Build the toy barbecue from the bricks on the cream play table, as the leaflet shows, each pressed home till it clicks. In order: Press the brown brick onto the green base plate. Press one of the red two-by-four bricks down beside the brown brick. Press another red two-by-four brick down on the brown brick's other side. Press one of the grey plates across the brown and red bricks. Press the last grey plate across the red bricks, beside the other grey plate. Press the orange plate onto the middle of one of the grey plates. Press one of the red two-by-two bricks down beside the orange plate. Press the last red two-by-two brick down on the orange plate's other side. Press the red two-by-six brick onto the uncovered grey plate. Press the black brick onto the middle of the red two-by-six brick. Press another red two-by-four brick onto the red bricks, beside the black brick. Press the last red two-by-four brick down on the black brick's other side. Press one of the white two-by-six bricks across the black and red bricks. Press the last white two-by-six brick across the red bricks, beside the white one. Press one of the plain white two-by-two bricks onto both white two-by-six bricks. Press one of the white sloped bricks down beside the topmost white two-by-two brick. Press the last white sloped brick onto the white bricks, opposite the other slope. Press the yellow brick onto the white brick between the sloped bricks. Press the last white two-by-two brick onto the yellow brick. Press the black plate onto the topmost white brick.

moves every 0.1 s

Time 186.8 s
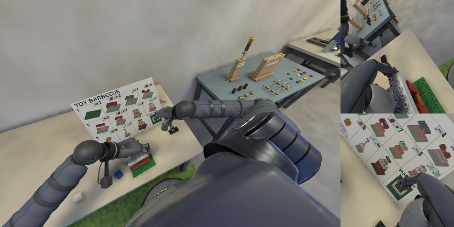C553 R497636335500600501424500565096t515487623i524606624m506607625r490540566l478539560e597590323 L466636291500600501414500449091t515508624i523402626m506402625r490457556l478458551e398608219 E463553

L499509501501500502500
L500510501
L500509500
L499509500
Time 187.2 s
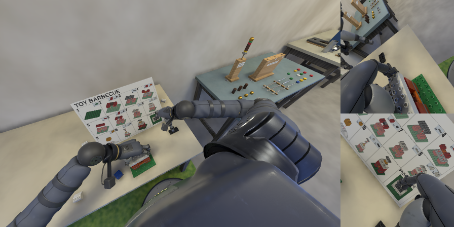C553 R497636335500600501424500565096t515487623i524606624m506607625r490540566l478539560e596590323 L466641291498600502414499449091t515508624i523402626m506402625r490457556l478458551e399609218 E463553

L499509501
L500507501
L500505500
L500505500
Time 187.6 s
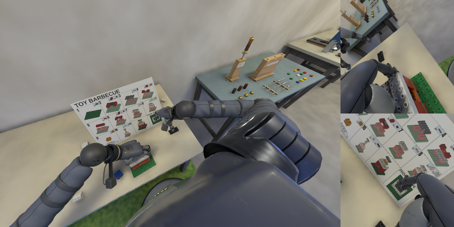C553 R497636335500600501424500565096t515487623i524606624m506607625r490540566l478539560e596590323 L466643291498600502414499449091t515508624i523402626m506403625r490457556l478458551e399610218 E463553

L499508500
L499510499
L498511499
L498512499
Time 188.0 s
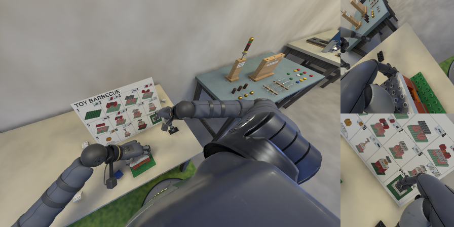C553 R497636336500600501424500565096t515487623i524606624m506607625r490540566l478539560e596590323 L466644292498600502414500449091t515509624i523402626m506403625r490457556l478458551e399610217 E463553

L498512499t501465503m500517499
hold
hold
hold
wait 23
